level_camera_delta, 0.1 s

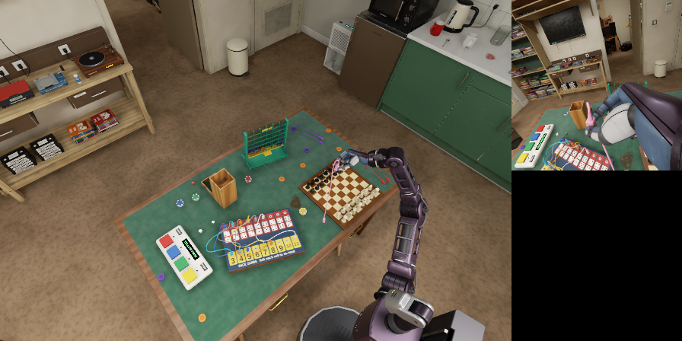R 327 912 680, -75 57 -33, -40 0 92, 2, tips 12 29 104, 14 50 105, 6 37 55, -9 36 49, -18 35 44. Base. Camera 1472, 0 81 59, 100 0 0

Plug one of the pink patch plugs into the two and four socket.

R480504479500490500498t502506498i501494498m500500500r500500500l500500500 B500500500
